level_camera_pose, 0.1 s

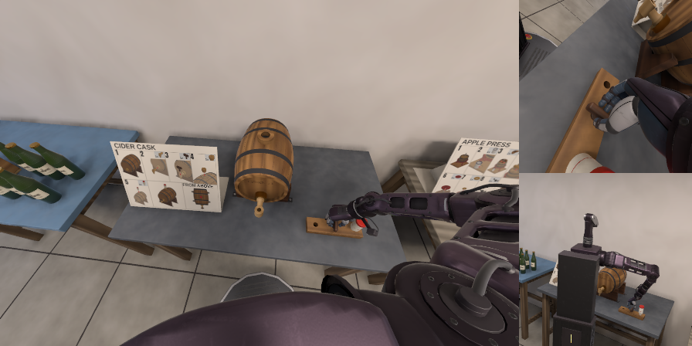R 303 681 241, 20 98 -6, -94 21 27, 19, tips 13 22 104, 20 55 105, 5 52 105, -8 34 56, -18 33 50. Base. Camera 734, 0 81 59, 100 0 0
R576670310520598494406521527019t500500500i500500500m500500500r500500500l500500500 B500500500

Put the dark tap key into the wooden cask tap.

R576670310520598494406521527011t500504500i500496500m500495500r500500499
